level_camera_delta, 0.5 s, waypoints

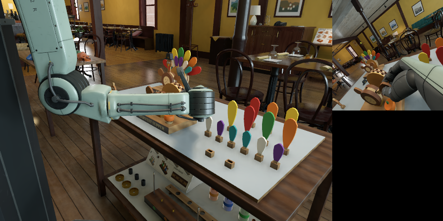R 49 273 788, -57 41 71, 77 -2 64, 3, tips 19 43 148, 30 66 150, 7 65 150, -13 52 67. Base. Camera 420, 0 38 93, 100 -1 0

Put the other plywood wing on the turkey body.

R494505509501499499497t500517494i498491497m500490495r500500500 B500500500
